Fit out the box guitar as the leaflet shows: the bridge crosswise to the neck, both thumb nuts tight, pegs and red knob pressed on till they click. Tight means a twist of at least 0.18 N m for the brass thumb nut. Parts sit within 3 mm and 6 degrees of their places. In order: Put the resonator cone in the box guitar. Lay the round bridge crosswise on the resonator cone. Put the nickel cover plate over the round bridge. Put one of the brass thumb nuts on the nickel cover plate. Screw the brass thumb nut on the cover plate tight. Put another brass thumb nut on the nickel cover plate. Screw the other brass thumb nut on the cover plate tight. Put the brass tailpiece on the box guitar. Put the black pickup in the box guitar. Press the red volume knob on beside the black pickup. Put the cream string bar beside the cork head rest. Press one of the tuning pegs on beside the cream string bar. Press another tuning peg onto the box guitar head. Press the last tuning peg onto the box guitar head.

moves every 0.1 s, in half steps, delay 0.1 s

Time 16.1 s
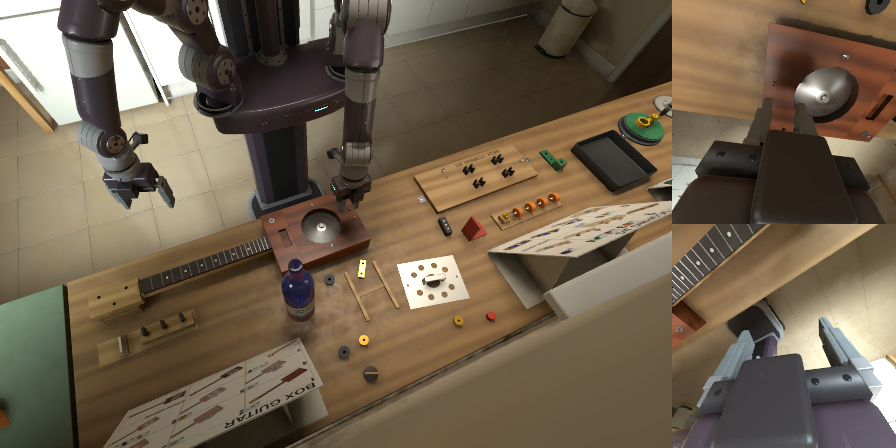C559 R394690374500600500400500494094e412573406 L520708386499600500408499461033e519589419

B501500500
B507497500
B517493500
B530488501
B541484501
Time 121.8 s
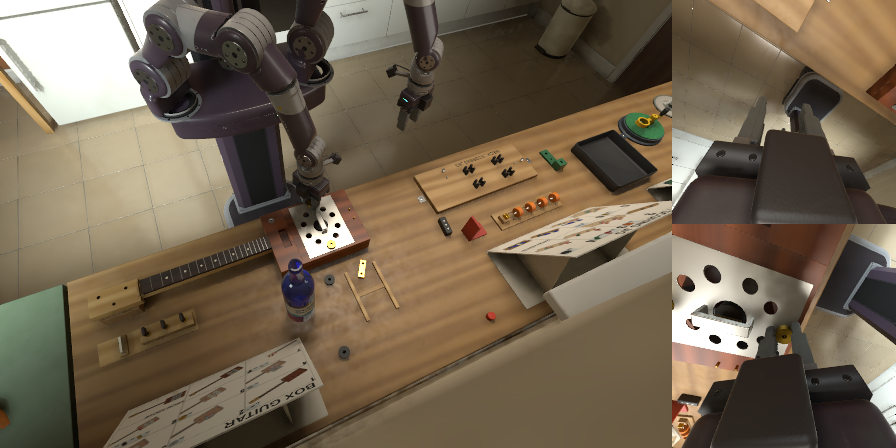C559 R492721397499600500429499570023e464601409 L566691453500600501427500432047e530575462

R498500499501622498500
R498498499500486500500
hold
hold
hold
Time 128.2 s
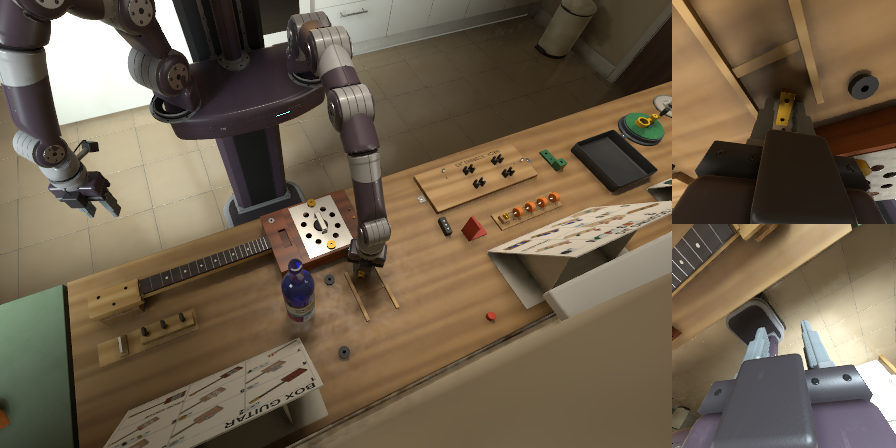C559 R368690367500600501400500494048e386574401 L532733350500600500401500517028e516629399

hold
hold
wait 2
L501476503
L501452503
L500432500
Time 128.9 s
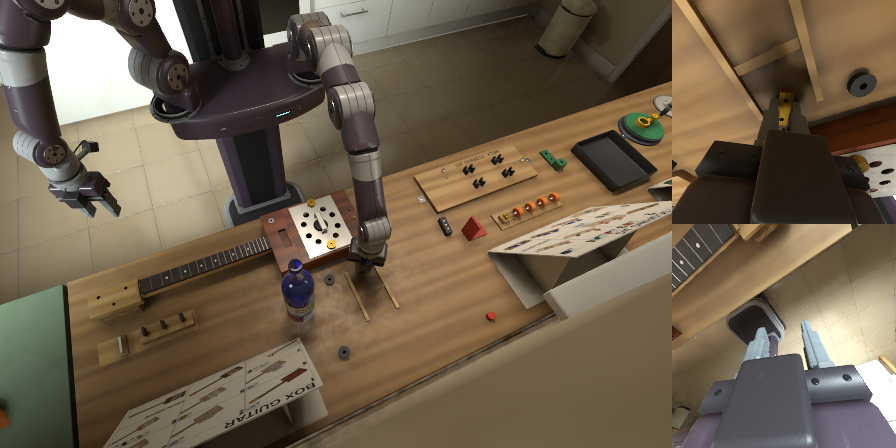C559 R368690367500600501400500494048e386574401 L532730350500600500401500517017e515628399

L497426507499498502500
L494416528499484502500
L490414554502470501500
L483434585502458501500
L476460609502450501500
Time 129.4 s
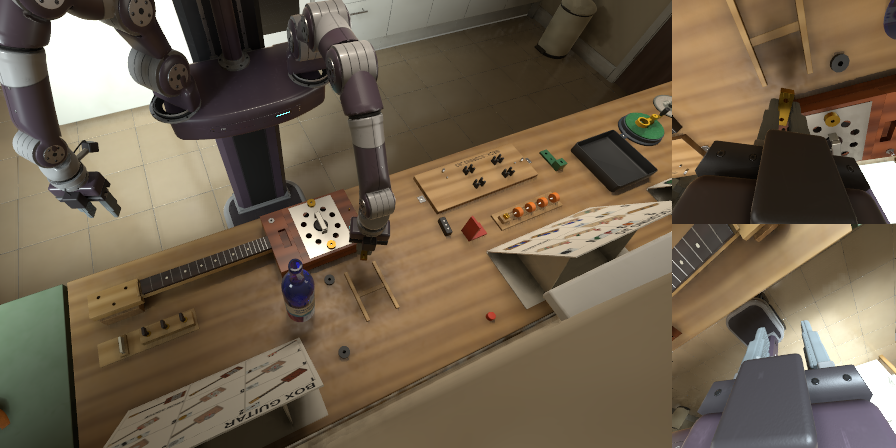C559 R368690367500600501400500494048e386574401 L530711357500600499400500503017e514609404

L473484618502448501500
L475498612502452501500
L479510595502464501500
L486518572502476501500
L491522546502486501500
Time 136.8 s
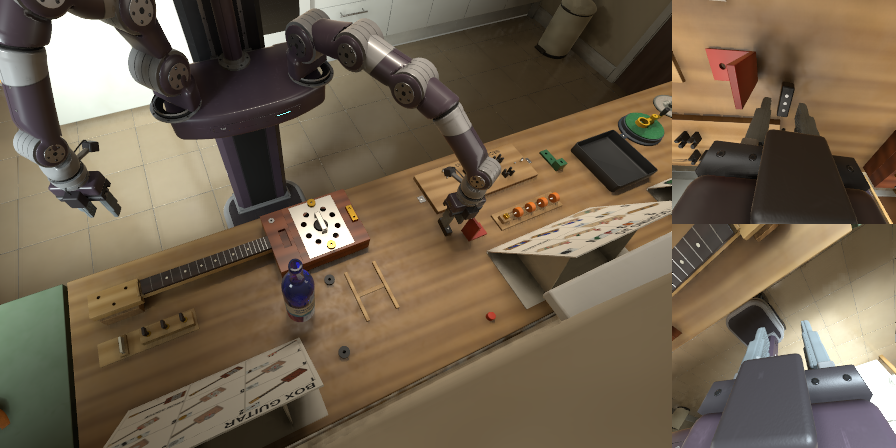C559 R369690367500600501400500494048e386574401 L599723385500600500404500472036e552631423

L496532505
L499516502
hold
L499498502
hold
L497498501500500500464
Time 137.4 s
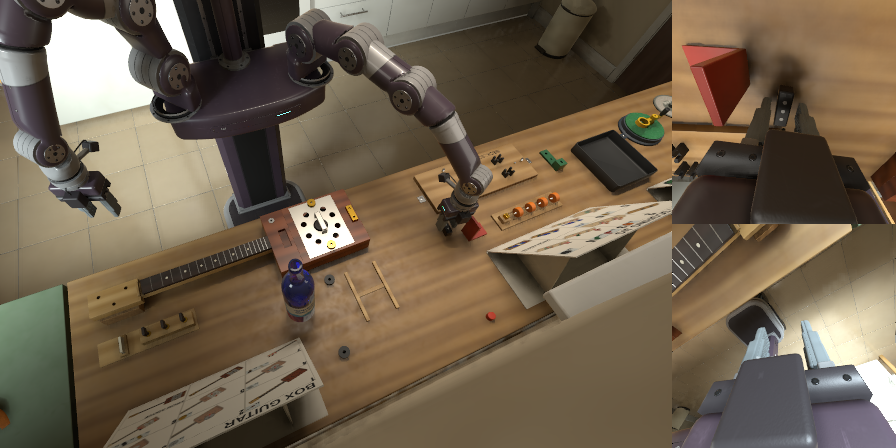C559 R369690367500600501400500494048e386574401 L598731386500600500404500472036e553636423

hold
hold
L499498502
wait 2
L499466502
L496432500
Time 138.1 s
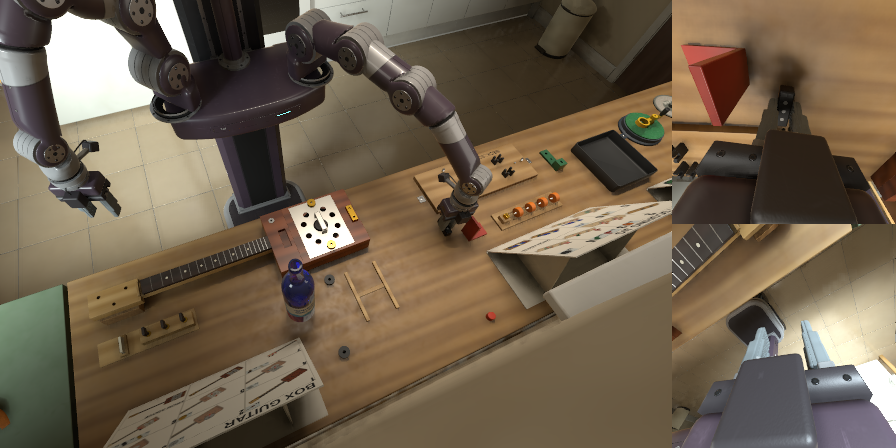C559 R369690367500600501400500494048e386574401 L598731386500600500404500472019e553636423

L480402497500498500500
L457394495
L423410490502496501500
L392438485502496501500
L372466482502496501500
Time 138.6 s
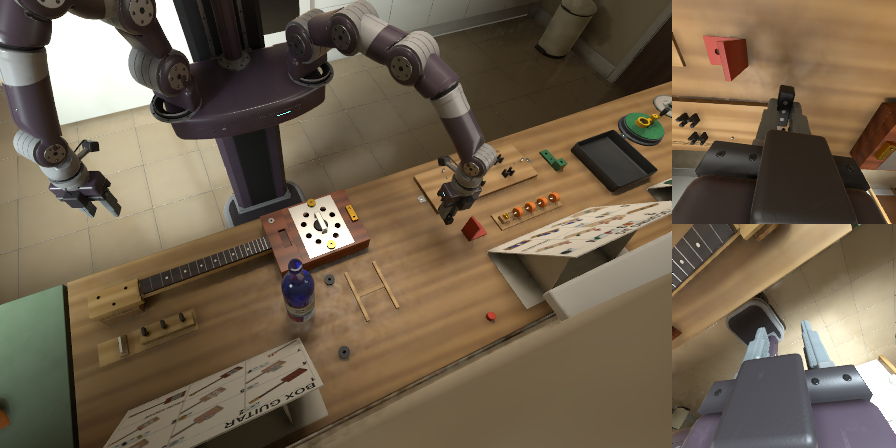C559 R369690368500600501400500494048e386574401 L590710385501600499404501471019e547613423

L368486482501496503500
L363496483501496503500
L363498483501496503500
L364498481
L366496482499496502500
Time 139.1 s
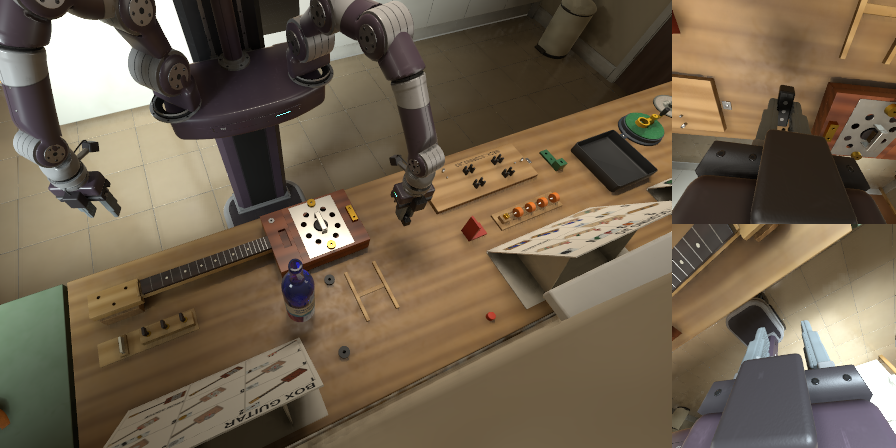C559 R369690367500600501400500494048e386574401 L556706379501600500405501467019e528598419

L363498483499496502500
L368498482499496502500
L366498482501496503500
L367498480499496502500
L366500482499496502500
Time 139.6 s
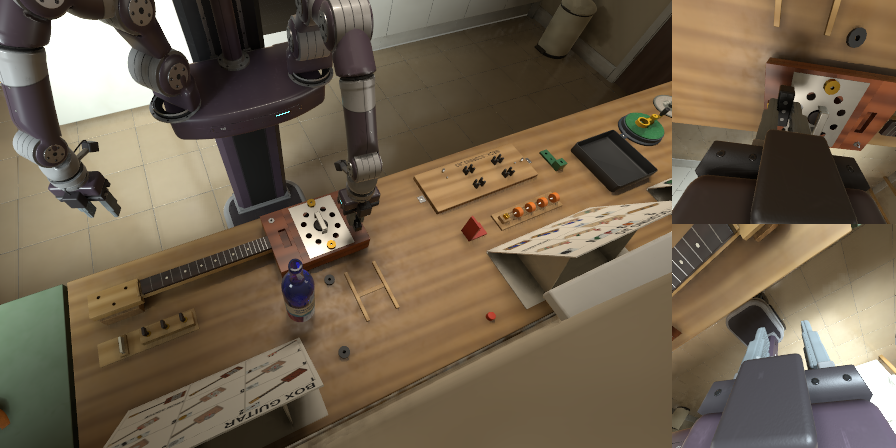C559 R368690367500600501400500494048e386574401 L521705374501600500407501464019e508593414

L368498482499496502500
L370500483
L376508483501498503500
L396520487501498503500
L423528488499498502500
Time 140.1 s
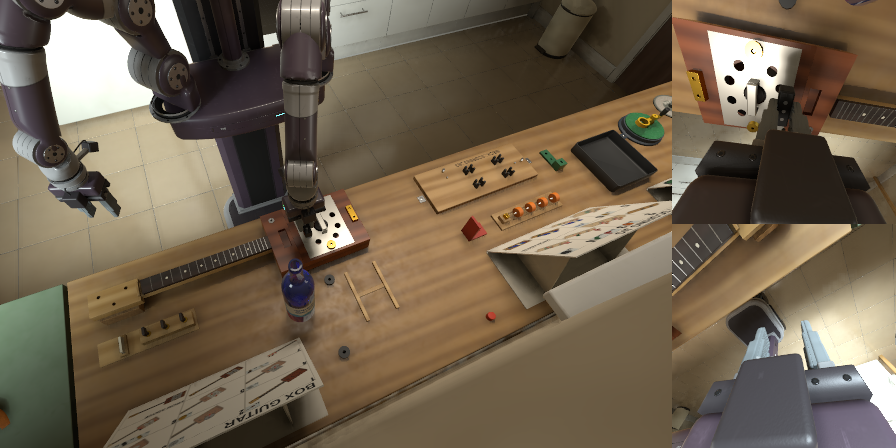C559 R368690367500600501400500494048e386574401 L487706369501600501408501461019e489594411

L455530496
L479528499
L494518500
L499508502
hold
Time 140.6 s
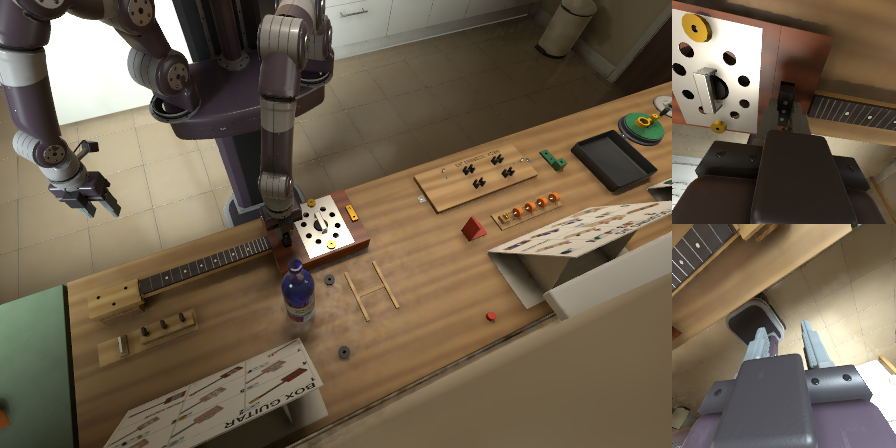C559 R368690367500600501400500494048e386574401 L476714367500600501408500461019e482600408

hold
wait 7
L503498503
hold
hold
hold
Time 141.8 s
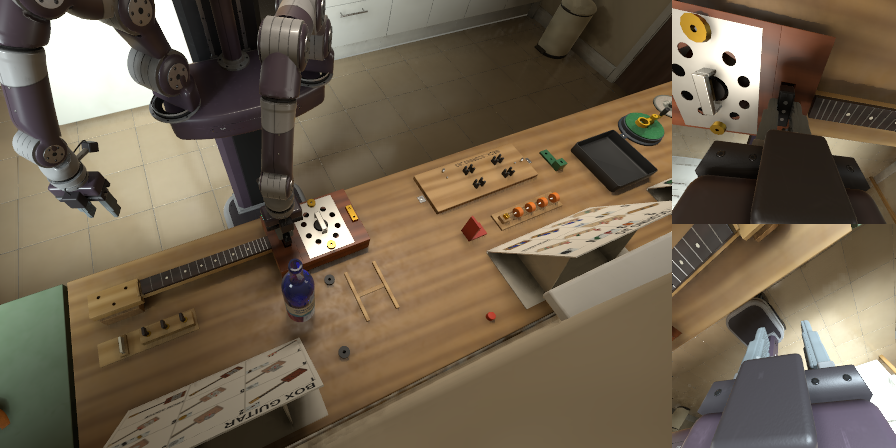C559 R368690367500600501400500494048e386574401 L476714367500600500408500461019e482601408

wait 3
L501500503500500496500
L499502502500498489500
L497506503497498484500
L497508501499498487500
L499508502498500493500
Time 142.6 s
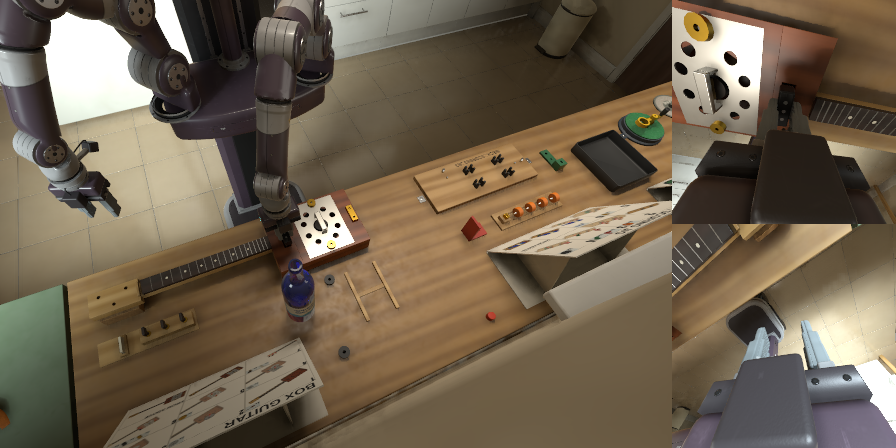C559 R368690367500600501400500494048e386574401 L476715367507600500409506460019e479602408

L501508503
L498506506
L495502507
L496502505500500504500
L499504504501500509500
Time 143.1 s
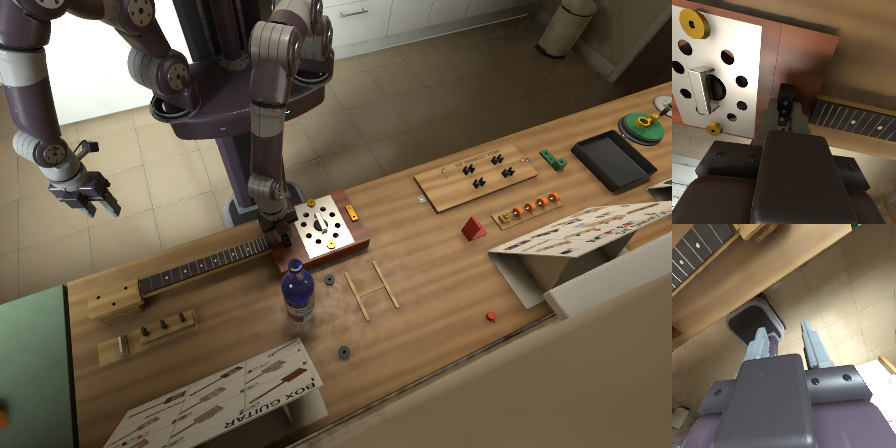C559 R368690367500600501400500494048e386574401 L475717367510600500409509460019e478603407

L503506503501500513500
L503508503501500513500
L503508503501500509500
L504508501
L502506501499500502500
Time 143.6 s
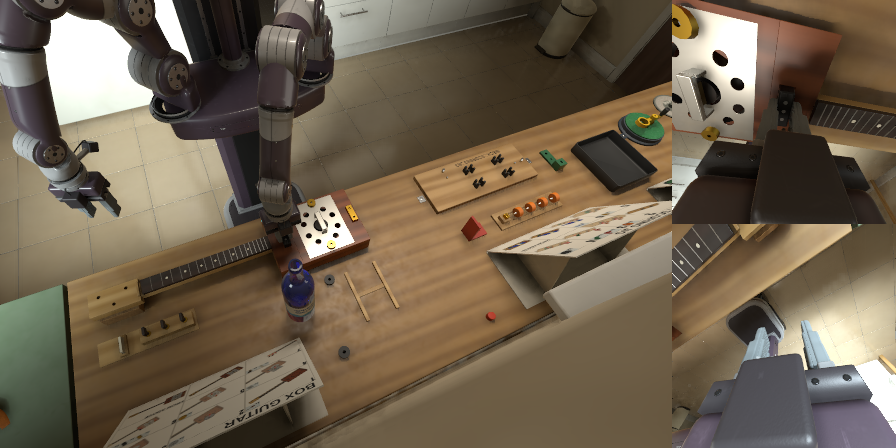C559 R368690367500600501400500494048e386574401 L475719367501600501408501460019e481604406

hold
L501500503
hold
hold
L501500503500500500526
hold
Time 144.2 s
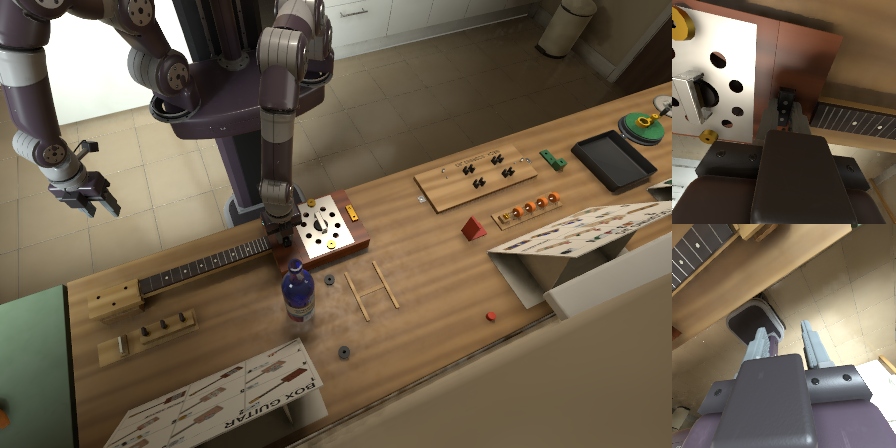C559 R368690367500600501400500494048e386574401 L476720367500600500408500460019e481605406

hold
hold
hold
hold
L506470502
L517444500498500499500
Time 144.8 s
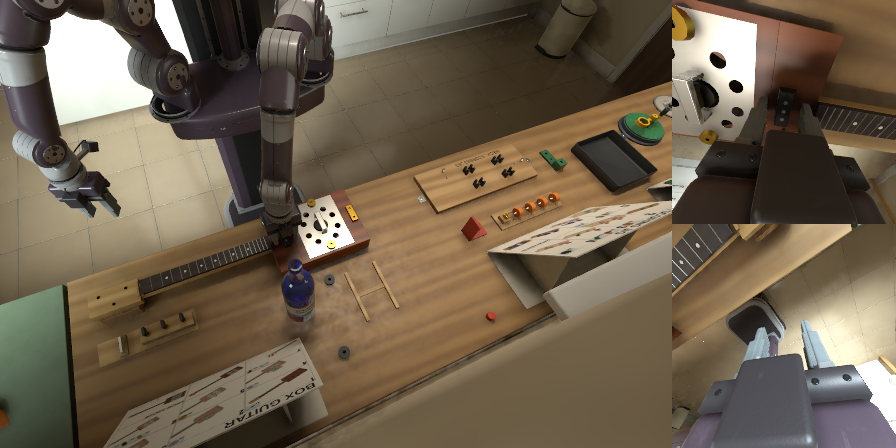C559 R368690367500600501400500494048e386574401 L476720367500600500408500460045e481605406

L552438492494500498500
L588450486491500496500
L611470482489502496500
L617486480489502496500
L603496483
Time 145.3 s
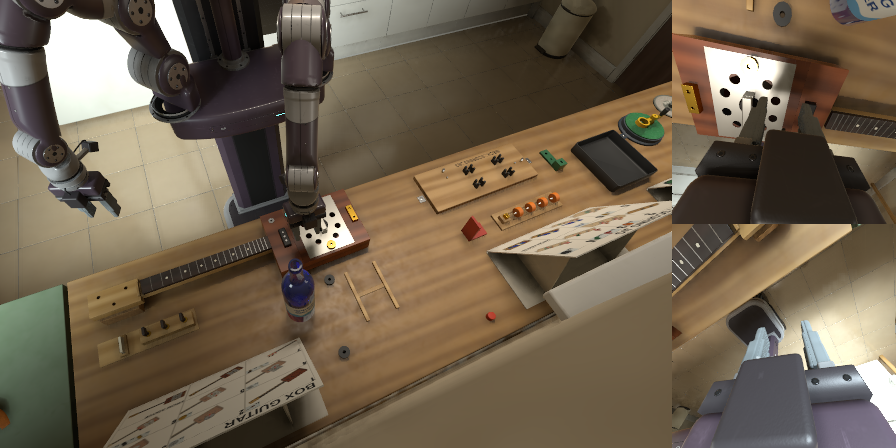C559 R368690367500600501400500494048e386574401 L494708364502600494408499461045e491596410

L581498488495500496500
L545498493
L517498500
hold
hold
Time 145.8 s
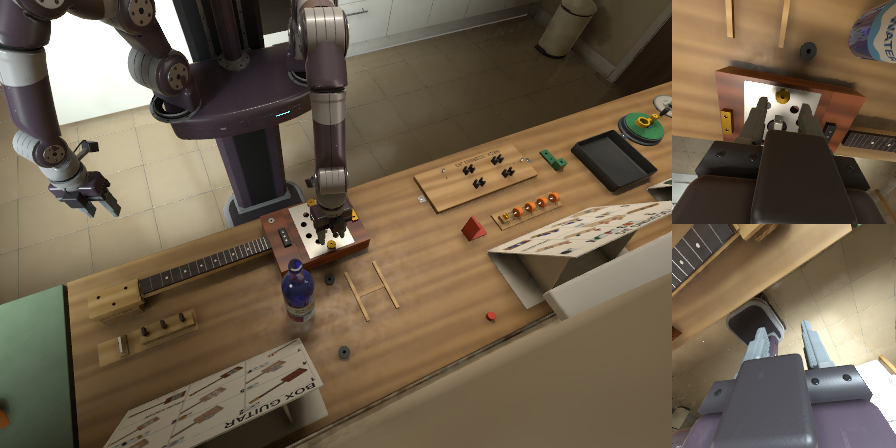C559 R368690367500600501400500494048e386574401 L508708362504600491408500461045e500596410

B501500500
B507503500
B519508500
B533514501
B545519501
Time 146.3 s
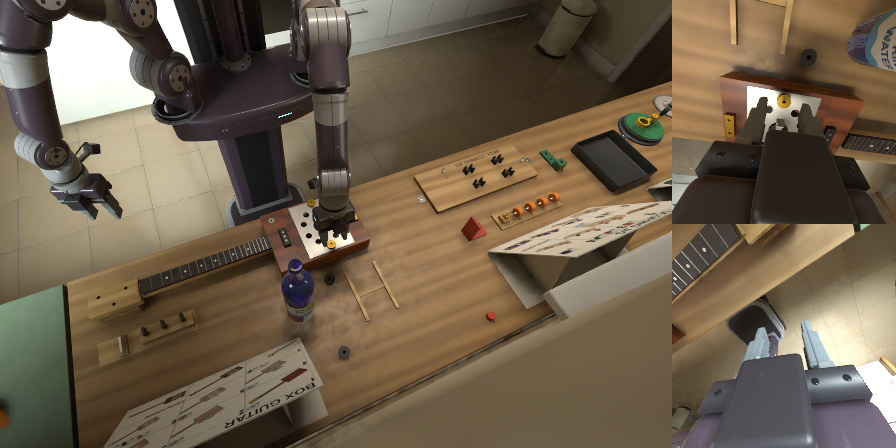C559 R371690365501600500400501494048e389574398 L511707359504599490408500461045e503597407

B553522501
B557524501
B555523501
B551522501
B542518501
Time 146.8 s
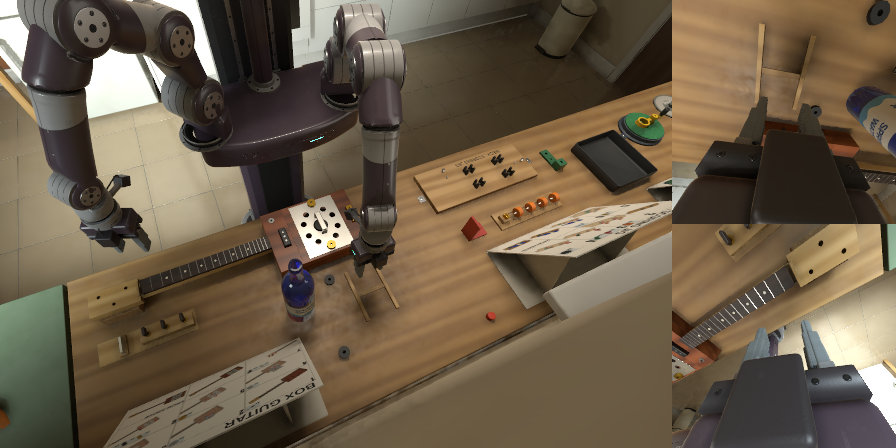C559 R395690342500600501400500494048e410574378 L534708337504600491408500460045e524597388

B530513500
B517507500
hold
hold
hold
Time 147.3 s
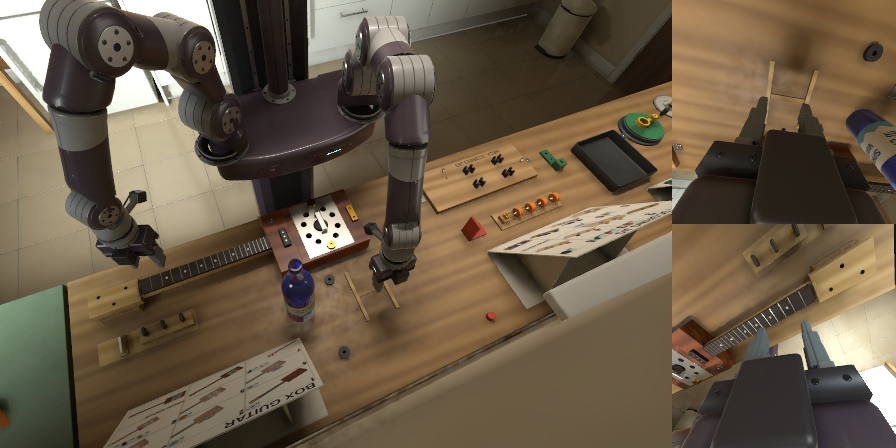C559 R403690335500600501400500494048e421574368 L543708330504599491408500460045e534596378

hold
hold
hold
hold
hold
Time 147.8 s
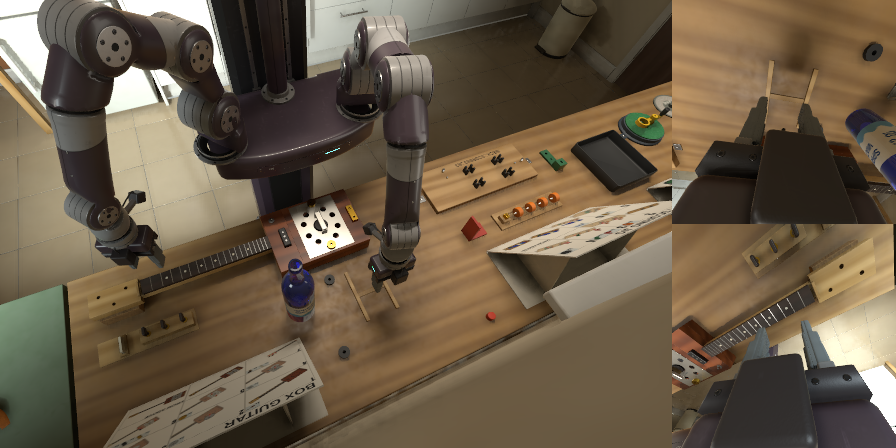C559 R403690334500600501400500494048e421574368 L543708330504599491408500460045e534597378

hold
hold
L534498496
L569498492498500499500
L599498487494500498500
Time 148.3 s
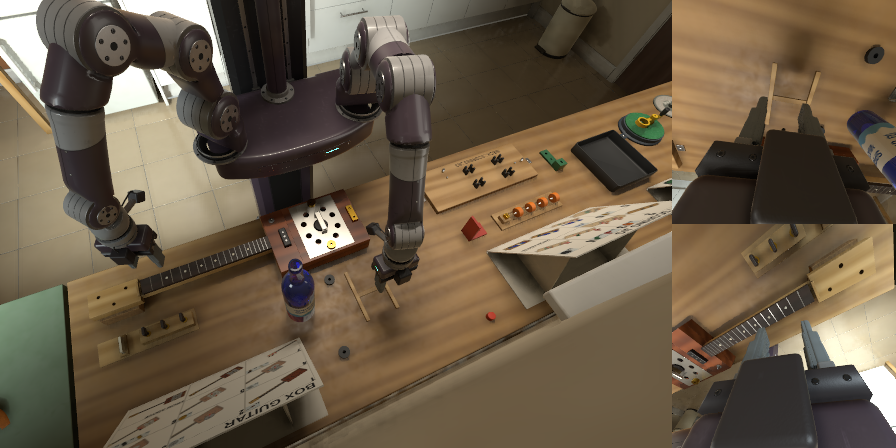C559 R403690335500600501400500494048e421574368 L547708329504599491408500460045e535597378

L615500486489502496500
L624498483487502495500
L629498481487502495500
L629498481487502495500
L631498482488502493500
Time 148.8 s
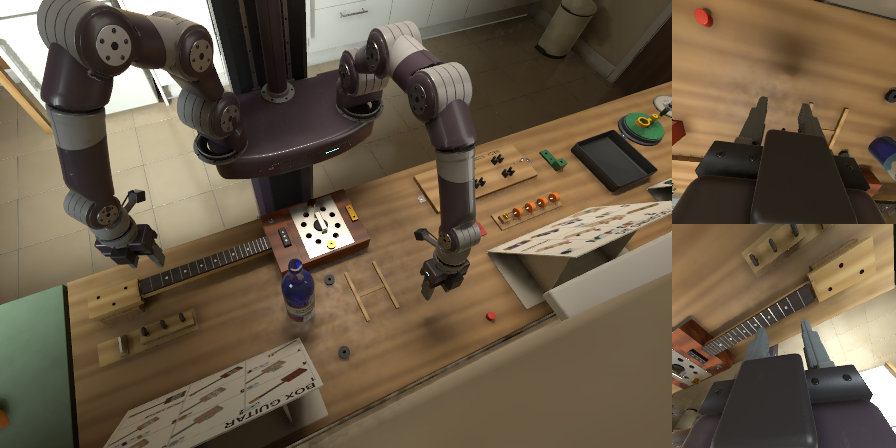C559 R403690335500600501400500494048e421574368 L577708324506598482408499462045e551601379

L631498482488502493500
L629502481486502492500
L622516482486500492500
L606530485488500493500
L577546489491500495500
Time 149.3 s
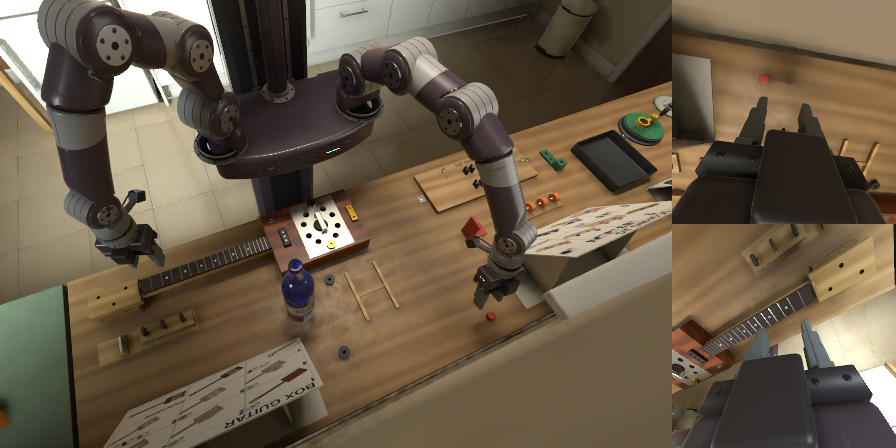C559 R403690335500600501400500494048e421574368 L610710319511595472407499463045e568613381

L548554493
L522548498496500499500
L508532501
L501516503
L497508501
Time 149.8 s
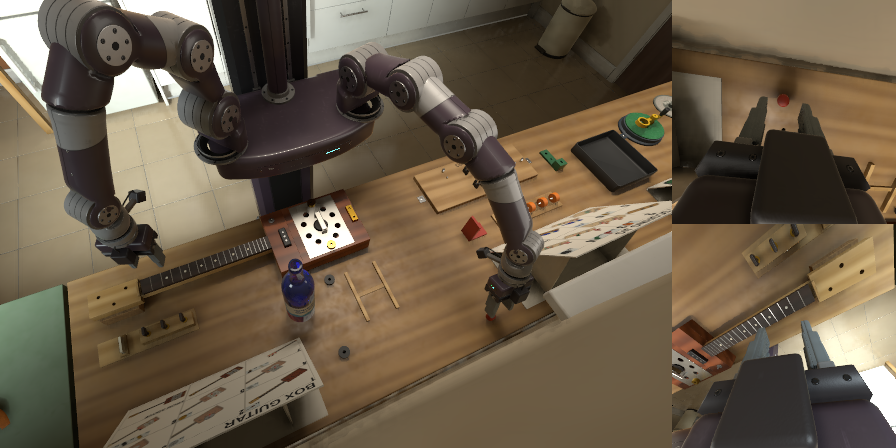C559 R403690335500600501400500494048e421574368 L619721318512594469407499464045e575629381

hold
hold
hold
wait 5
L501522498
L504544495499500497500
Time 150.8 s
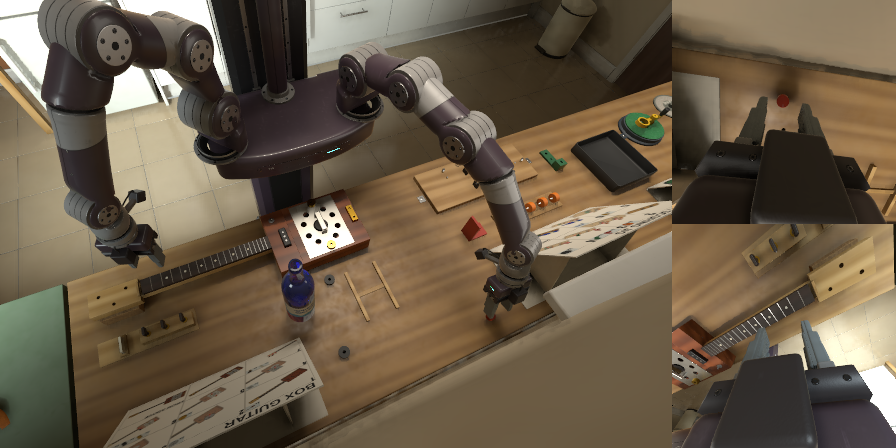C559 R403690335500600501400500494048e421574368 L619722318512594468407500464045e575630381

L501550496
L501536498
L499520502
hold
L499498502500500500500
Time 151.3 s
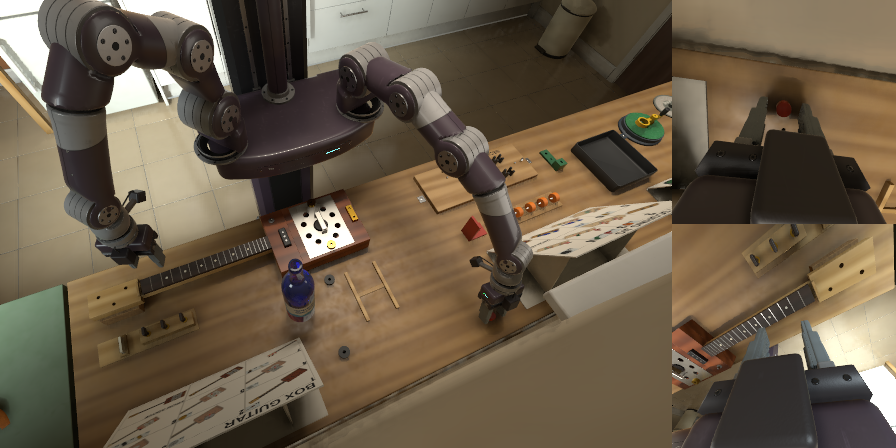C559 R403690335500600501400500494048e421574368 L619732317513594468407500464045e575639380

hold
hold
L501498503500500500460
L501498503500500500460
L499498502500500500469
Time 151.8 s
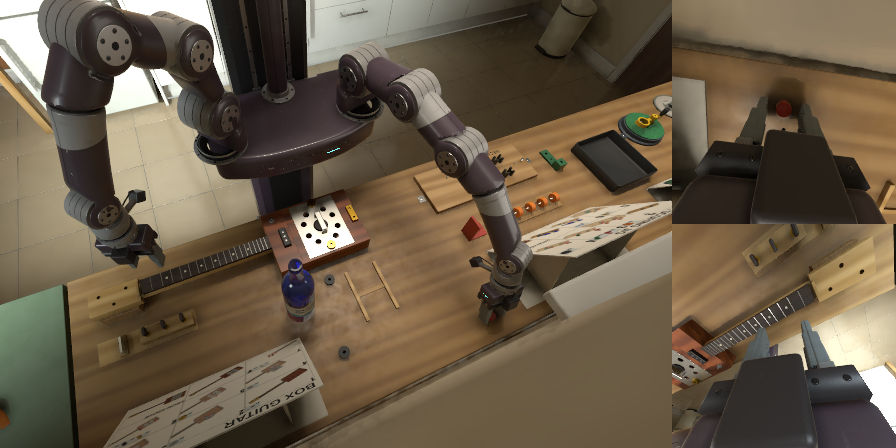C559 R403690335500600501400500494048e421574368 L619732317513594468407500464031e575640380

hold
hold
hold
L499476504
L493452506
L478436517
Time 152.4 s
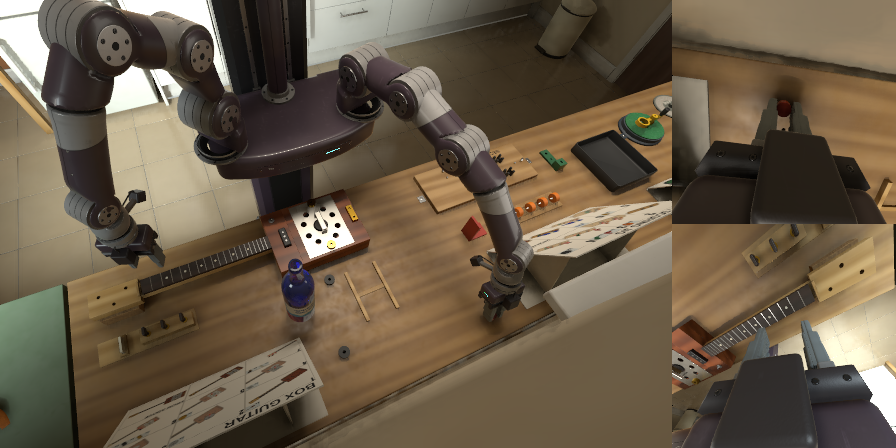C559 R403690335500600501400500494048e421574368 L619729317513594468407500464021e575638380

L461432530
L449428538
L446430539
L454438536
L464452527
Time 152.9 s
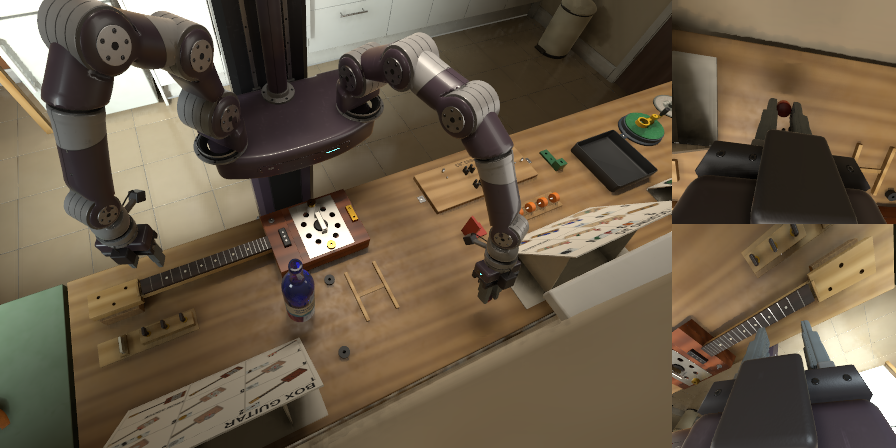C559 R403690335500600501400500494048e421574368 L609712324513594468407501464021e570614383

L479474516
L493490508
hold
hold
hold
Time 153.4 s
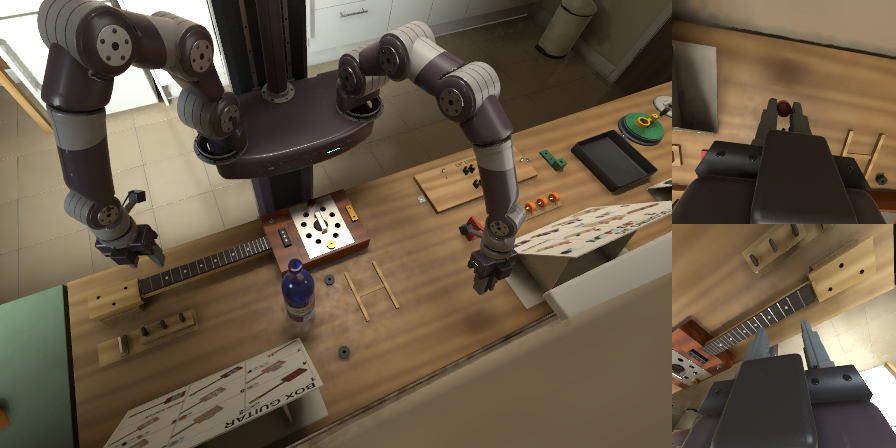C559 R403690335500600501400500494048e421574368 L605707327513594468407500464021e567606386

B493495500
B482487500
B470478500
B460471500
B453466500
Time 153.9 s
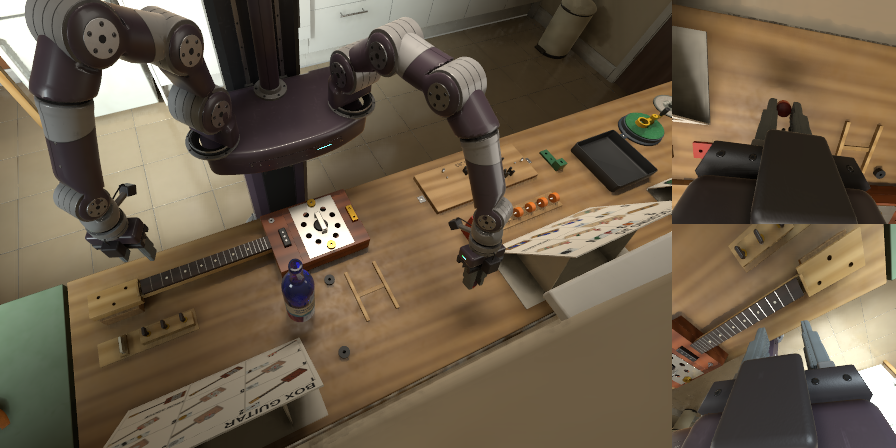C559 R395690340500600501400500494048e414574372 L597708332512594468407500464021e560605390

B453466500
B455468500
B461472500
B472480499
B485489499
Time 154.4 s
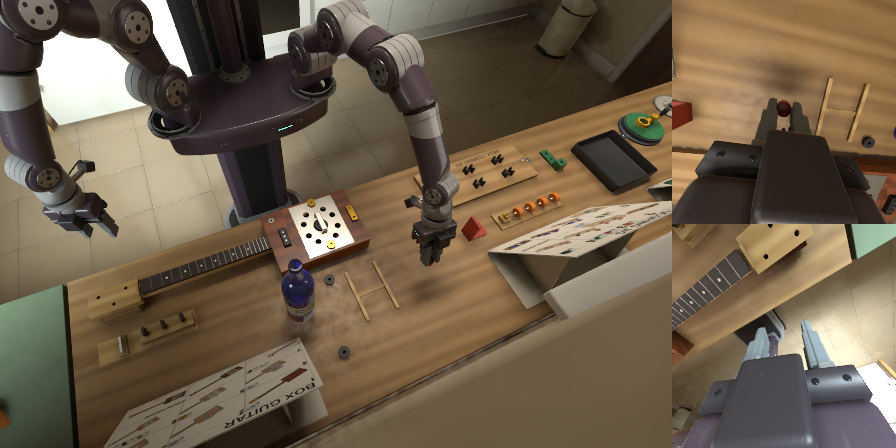C559 R369690354500600500400500494048e389574386 L572707347513594468407501464021e536606404

hold
L508506497
hold
hold
hold
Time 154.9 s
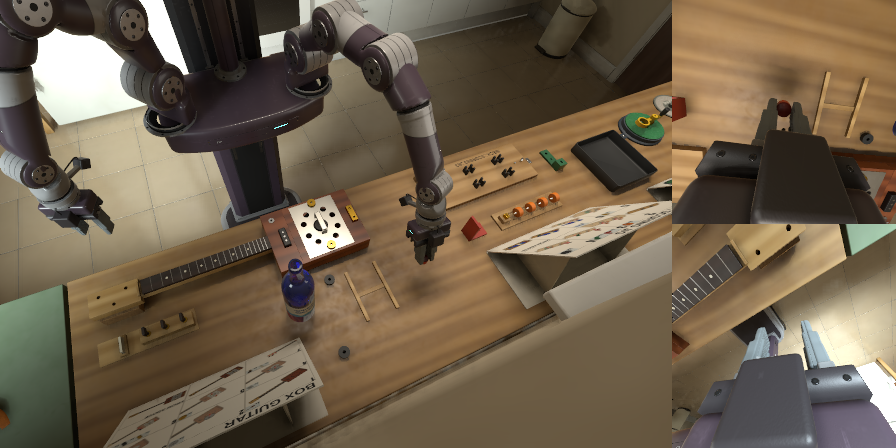C559 R368690355500600501400500494048e385574389 L570708347512594469407500464021e532606406

hold
hold
hold
L469492509500496500500
L431484519502492501500
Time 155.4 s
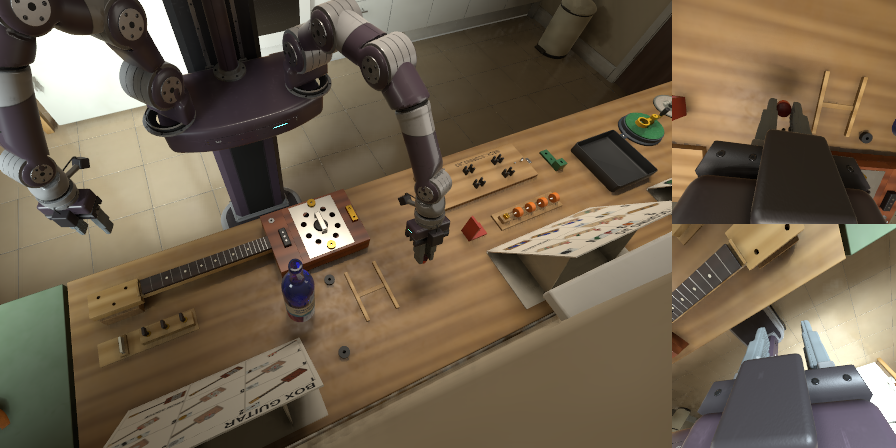C559 R368690355500600501400500494048e385574389 L569707347513594468407500464021e532606406

L399476528504480501500
L385474533505468504500
L378474533505462504500
L376474534505460504500
L375476536504458501500
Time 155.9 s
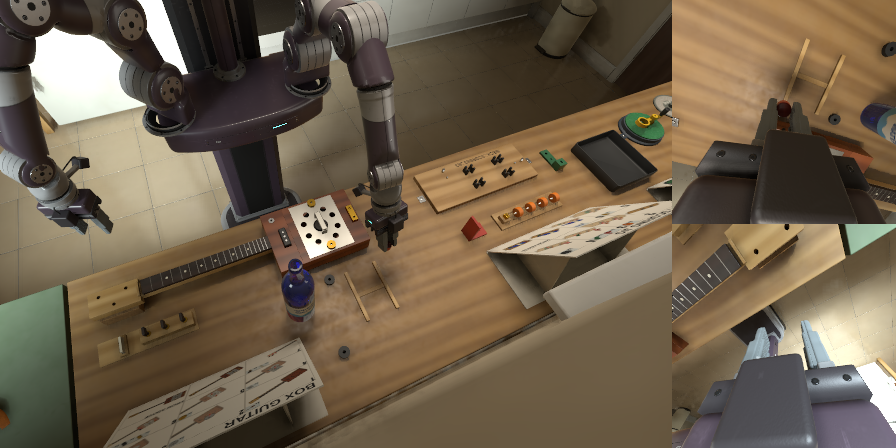C559 R367690356500600501400500494048e385574389 L542702354518595474418500442021e516593407

L372480537504458501500
L373490542502458501500
L376498545502460501500
L378508550502460501500
L379516554500458500500
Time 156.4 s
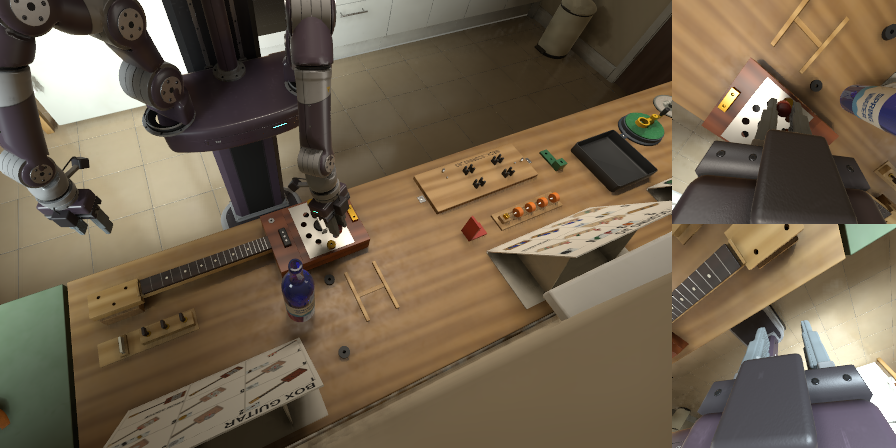C559 R367690356500600501400500494048e385574389 L509699364526595483445500417021e494588415

L382522556501460498500
L382524556501460498500
L387526555499460497500
L395528552497462497500
L410530545498472499500
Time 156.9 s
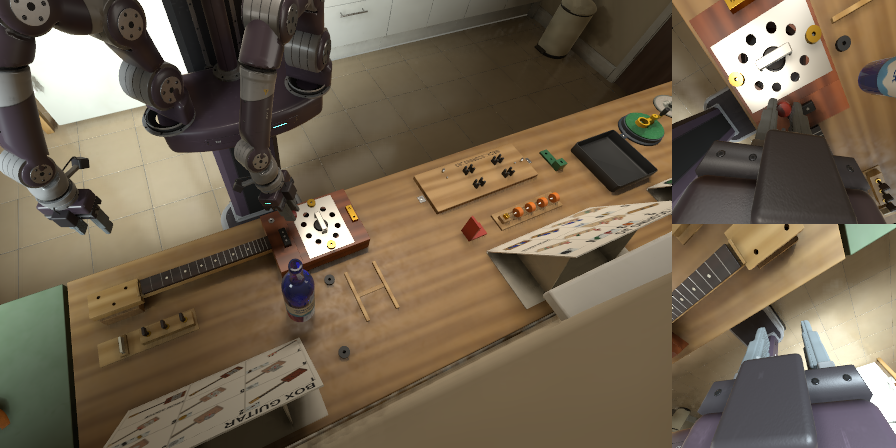C559 R367690356500600501400500494048e385574389 L479705378533594493478500402021e475593419

L430530533500482500500
L457530522
L478526513
L492516505
L499508502
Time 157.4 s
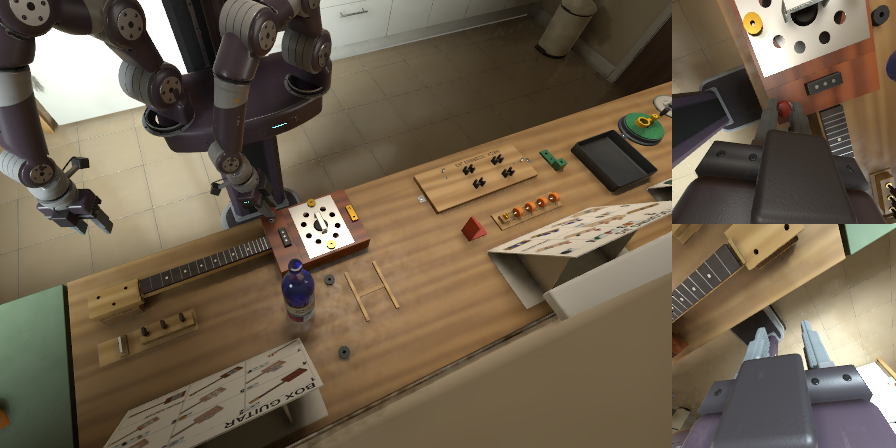C559 R367690356500600501400500494048e385574389 L465712384534594497489500401021e465599418

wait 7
L501500503
hold
hold
hold
hold
hold
hold
L501500498
L500502496
L498502493
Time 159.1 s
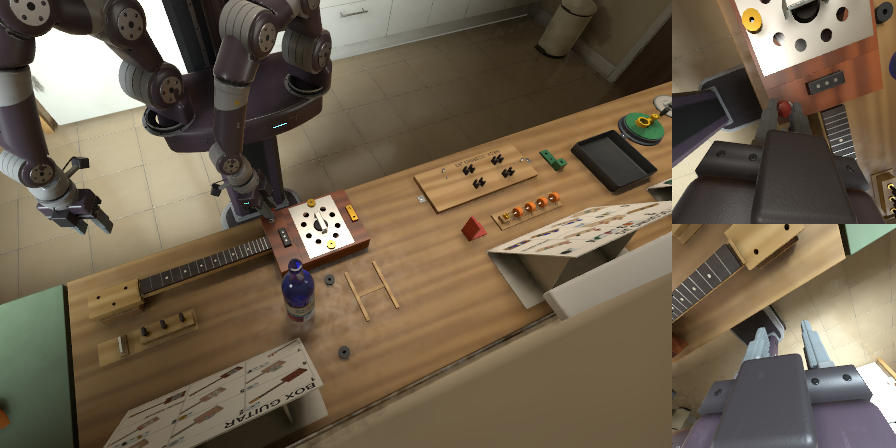C559 R367690356500600501400500494048e385574389 L465713384534594496489500401021e464600418

L497502490
L497504490
L498506495
L499506497497500501500
L502508501
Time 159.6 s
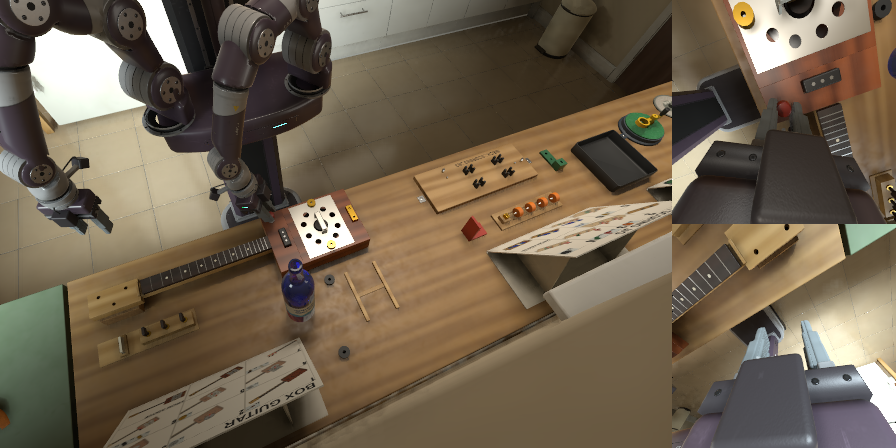C559 R367690356500600501400500494048e385574389 L465714381534594497489501401021e464602416

L501510503
L501510503
L501510503
hold
hold
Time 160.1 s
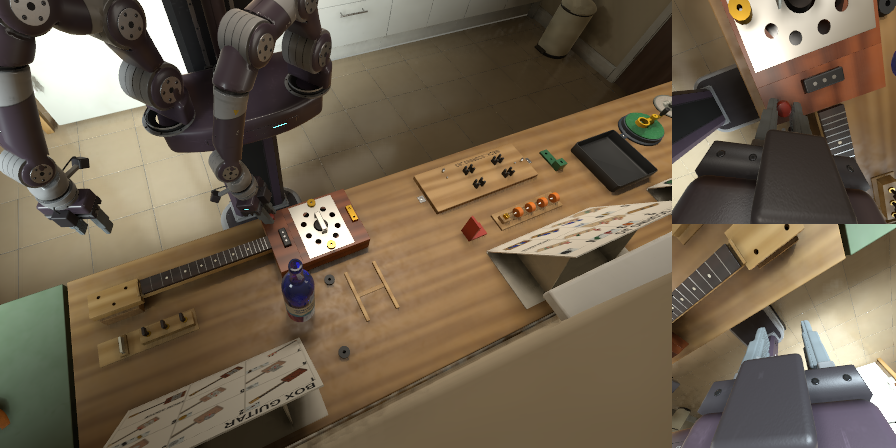C559 R367690356500600501400500494048e385574389 L465717381534594496489500401021e463604415

hold
L501506503
L501514503
L502516501
L502516501
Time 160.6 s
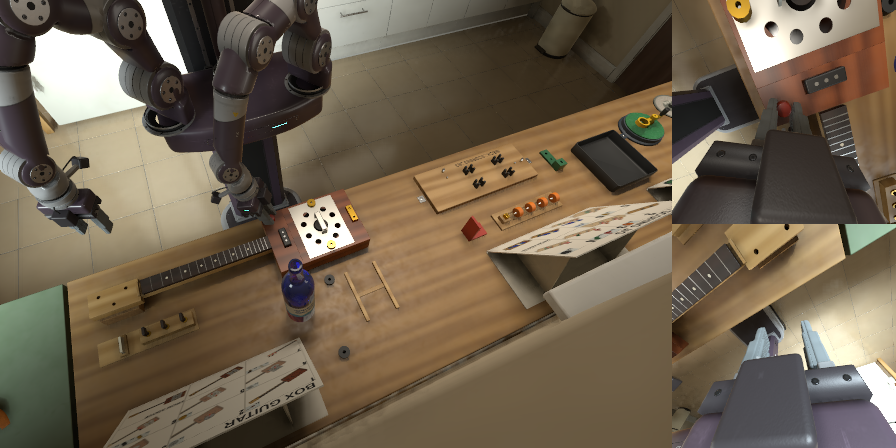C559 R367690356500600500400500494048e385574389 L465718381534594496489500401021e463605415

hold
hold
L502504501
L502498501
L502496501
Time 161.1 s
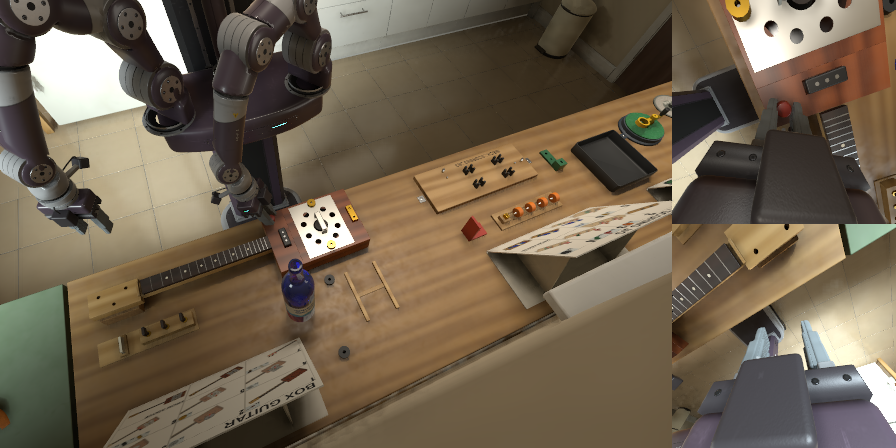C559 R367691356500600501400500494048e385574389 L465719381534594496489500401021e463606415

hold
hold
L501498503
hold
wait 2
L501498503500500500525
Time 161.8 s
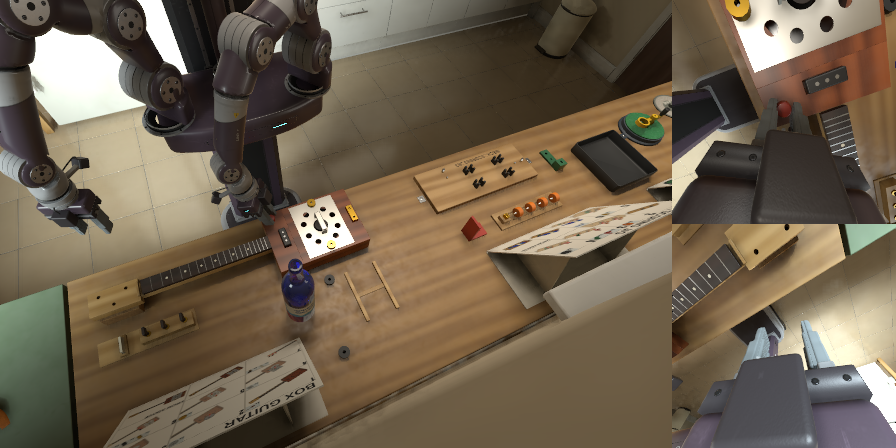C559 R367690356500600501400500494048e385574389 L465719381534594496489500401021e463605415

hold
hold
hold
hold
hold
R507508471500498500484 L506472502
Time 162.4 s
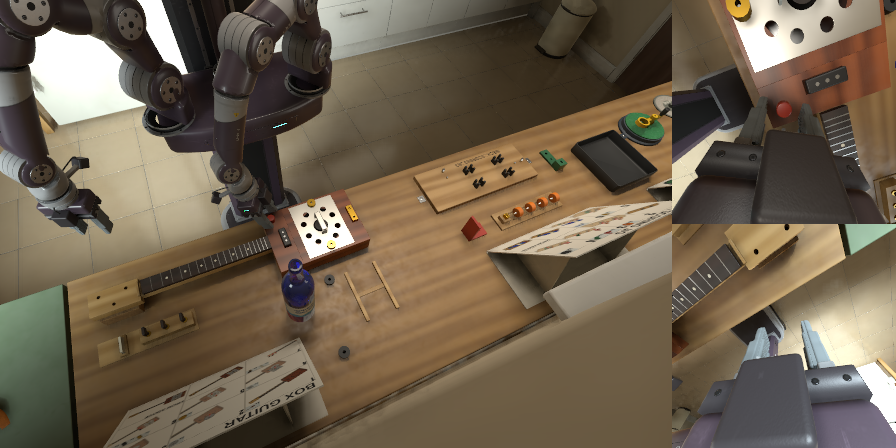C559 R367690356500600501400500494048e385574389 L465719382534594496489500401046e463605415

R514518435500496500500 L516446504
R519528405500490500500 L543436512503504503500
R523532389498482499500 L575442522507510505500
R527536380498478499500 L600448529508516507500
R525536377497476501500 L611454534507520509500
